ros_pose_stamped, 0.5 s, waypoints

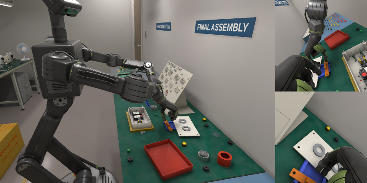R 561 -101 56, 0 0 -100, 100 -1 0, 27, tips 15 26 124, 23 68 125, 6 68 125, -10 40 66, -21 39 59. L 520 97 128, -7 -32 -95, -14 94 -30, 44, tips 15 -6 124, 15 -87 125, 6 -44 74, -10 -40 66, -22 -39 60. Base. Camera 234 -902 564, 17 91 -37, 98 -19 -1
right_pose: {position: {x: 0.5613, y: -0.1010, z: 0.0560}, orientation: {x: -0.710, y: -0.704, z: 0.002, w: 0.001}}
right_gripper: {position: 0.0272}
right_thumb: {thumb_x: 0.0152, thumb_y: 0.0258, thumb_z: 0.1242}
right_index: {index_x: 0.0233, index_y: 0.0680, index_z: 0.1250}
right_middle: {middle_x: 0.0059, middle_y: 0.0680, middle_z: 0.1247}
right_ring: {ring_x: -0.0097, ring_y: 0.0402, ring_z: 0.0659}
right_little: {little_x: -0.0209, little_y: 0.0392, little_z: 0.0593}
left_pose: {position: {x: 0.5196, y: 0.0967, z: 0.1280}, orientation: {x: 0.064, y: -0.984, z: 0.158, w: 0.046}}
left_gripper: {position: 0.0443}
left_thumb: {thumb_x: 0.0151, thumb_y: -0.0061, thumb_z: 0.1243}
left_index: {index_x: 0.0150, index_y: -0.0871, index_z: 0.1254}
left_middle: {middle_x: 0.0062, middle_y: -0.0435, middle_z: 0.0743}
left_ring: {ring_x: -0.0100, ring_y: -0.0401, ring_z: 0.0660}
left_little: {little_x: -0.0217, little_y: -0.0387, little_z: 0.0598}
base: {forward: 0.0000, left: 0.0000, turn_left: 0.000}

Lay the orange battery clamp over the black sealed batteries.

right_pose: {position: {x: 0.5598, y: -0.1036, z: 0.0296}, orientation: {x: -0.710, y: -0.704, z: 0.002, w: 0.001}}
right_thumb: {thumb_x: 0.0154, thumb_y: 0.0262, thumb_z: 0.1243}
right_index: {index_x: 0.0232, index_y: 0.0681, index_z: 0.1249}
right_middle: {middle_x: 0.0058, middle_y: 0.0681, middle_z: 0.1247}
right_ring: {ring_x: -0.0098, ring_y: 0.0397, ring_z: 0.0661}
right_little: {little_x: -0.0206, little_y: 0.0392, little_z: 0.0594}
left_pose: {position: {x: 0.5199, y: 0.0968, z: 0.1280}, orientation: {x: 0.065, y: -0.984, z: 0.157, w: 0.046}}
left_gripper: {position: 0.0441}
left_thumb: {thumb_x: 0.0150, thumb_y: -0.0059, thumb_z: 0.1243}
left_index: {index_x: 0.0150, index_y: -0.0874, index_z: 0.1254}
left_middle: {middle_x: 0.0062, middle_y: -0.0437, middle_z: 0.0742}
left_ring: {ring_x: -0.0100, ring_y: -0.0401, ring_z: 0.0658}
left_little: {little_x: -0.0214, little_y: -0.0386, little_z: 0.0598}
base: {forward: -0.0002, left: 0.0000, turn_left: 0.000}
